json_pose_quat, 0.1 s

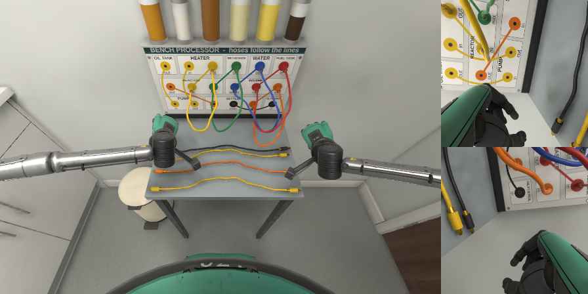R 492 -327 83, 35 -61 -71, 93 32 18, 10, tips 15 29 124, 15 65 125, 7 43 74, -10 40 66, -21 39 60. L 511 205 91, 33 60 -73, -94 31 -16, 10, tips 15 -29 124, 15 -65 125, 7 -43 74, -10 -40 66, -21 -39 60. Base. Head 0 50. Camera 103 0 577, 59 0 -80, 0 -100 0
{"right": {"position": [0.492, -0.327, 0.083], "rotation": [0.351, 0.564, 0.733, -0.147], "gripper": 0.010, "thumb": [0.015, 0.029, 0.124], "index": [0.015, 0.065, 0.125], "middle": [0.007, 0.043, 0.074], "ring": [-0.010, 0.040, 0.066], "little": [-0.021, 0.039, 0.060]}, "left": {"position": [0.511, 0.205, 0.091], "rotation": [0.337, -0.567, 0.736, 0.149], "gripper": 0.010, "thumb": [0.015, -0.029, 0.124], "index": [0.015, -0.065, 0.125], "middle": [0.007, -0.043, 0.074], "ring": [-0.010, -0.040, 0.066], "little": [-0.021, -0.039, 0.060]}, "base": [0.000, 0.000, 0.000], "head": [0.002, 0.873]}

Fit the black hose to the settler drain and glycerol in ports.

{"right": {"position": [0.500, -0.301, 0.055], "rotation": [0.333, 0.597, 0.705, -0.189], "gripper": 0.011, "middle": [0.006, 0.044, 0.074]}, "left": {"position": [0.508, 0.206, 0.068], "rotation": [0.322, -0.596, 0.710, 0.191], "thumb": [0.015, -0.028, 0.124], "index": [0.015, -0.064, 0.125], "middle": [0.006, -0.043, 0.074], "ring": [-0.010, -0.040, 0.065], "little": [-0.021, -0.039, 0.059]}}
